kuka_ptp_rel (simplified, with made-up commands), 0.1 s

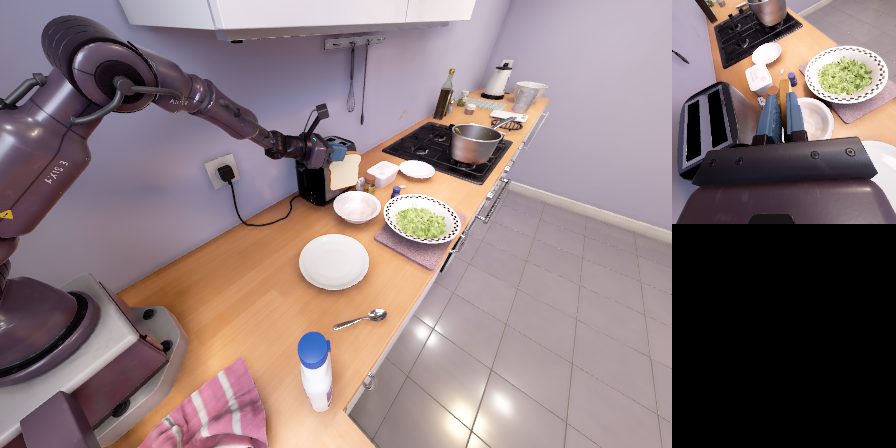R joints 18 49 22 86 -136 40 -42, 629 -106 1154, 85 -42 -31, -47 -88 -7, 10. Camera 138 -433 1432, 60 42 -68, 57 -82 0

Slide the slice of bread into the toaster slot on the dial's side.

PTP_REL {A1 -1.77, A2 1.73, A3 -1.08, A4 -6.54, A5 4.38, A6 -3.55, A7 -5.74}
GRIP(10.0)
